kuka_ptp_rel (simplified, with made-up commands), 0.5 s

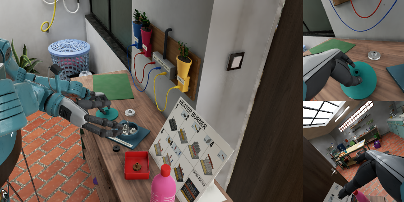R joints 124 20 -115 132 -141 112 29, 507 -108 449, 92 30 -25, 31 -95 -3, 96, tips 15 -12 123, 21 106 124, 4 106 125. L joints -14 42 6 98 5 -46 98, 421 514 35, 47 -18 -86, -36 -93 -1, 23, tips 15 -21 124, 15 -73 126, 7 -43 74. Torso joints 327. Base. Camera 559 -697 877, 7 84 -54, 100 -6 5

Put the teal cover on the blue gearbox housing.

L: PTP_REL {A1 0.61, A2 0.48, A3 -1.47, A4 -1.21, A5 -0.75, A6 0.79, A7 1.48}
L: GRIP(20.4)
L: SET_thumb({thumb_x -0.1, thumb_y -3.1, thumb_z 0.0})
L: SET_index({index_x 0.4, index_y 3.9, index_z 0.0})
